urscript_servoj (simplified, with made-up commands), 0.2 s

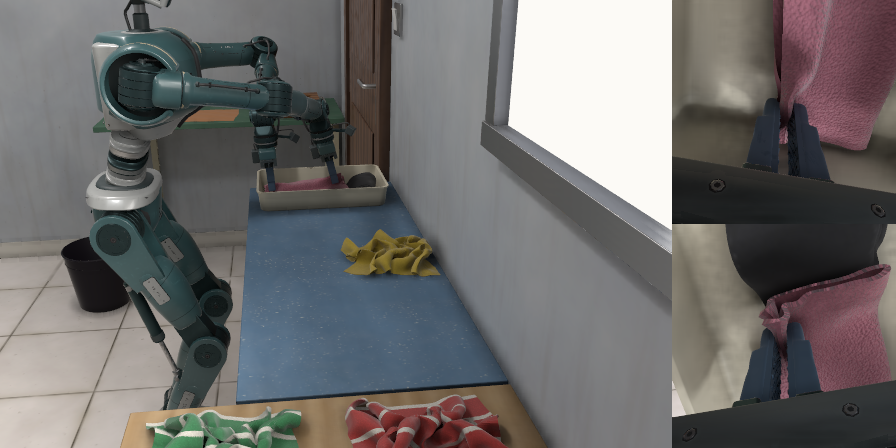R joints 80 -13 -106 54 -103 69 -107, 513 122 846, 23 0 -97, 0 -100 0, 7. L joints 91 32 -123 124 66 -63 98, 328 114 835, 7 -1 -100, 0 -100 1, 9. Torso joints 416. Base. Camera 315 -1718 1428, 10 93 -37, 99 -11 -2
right: servoj([1.4019, -0.2302, -1.8540, 0.9509, -1.7997, 1.1988, -1.8612])
right: rq_move(238)
left: servoj([1.5822, 0.5662, -2.1404, 2.1629, 1.1574, -1.1061, 1.7093])
left: rq_move(235)
set_torso([0.416])
set_base([0.000, 0.000, 0.0000])

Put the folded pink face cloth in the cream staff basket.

right: servoj([1.3816, -0.2801, -1.8571, 0.8785, -1.8019, 1.1882, -1.8788])
right: rq_move(205)
left: servoj([1.5761, 0.6094, -2.1625, 2.1728, 1.1243, -1.0924, 1.6911])
left: rq_move(203)
